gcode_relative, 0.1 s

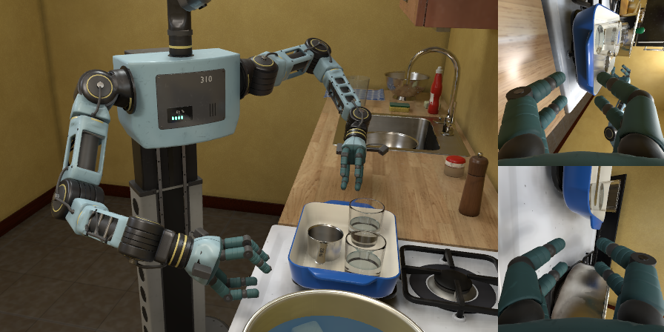R 618 -111 111, 43 83 -37, 17 32 93, 38, tips 19 -27 131, 19 27 131, -19 27 131, -19 -27 131. L 388 327 123, 61 -64 -47, 28 -38 88, 38, tips 19 27 131, 19 -27 131, -19 -27 131, -19 27 131. Camera 1249 -518 622, -79 49 -37, 52 85 1

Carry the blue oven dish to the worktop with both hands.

T1 G91 G1 X8.9 Y11.3 Z0.3 A0.0 B0.0 C0.0 S38.7
T2 G91 G1 X3.6 Y-2.8 Z-2.3 A-1.7 B-0.6 C1.3 S38.3
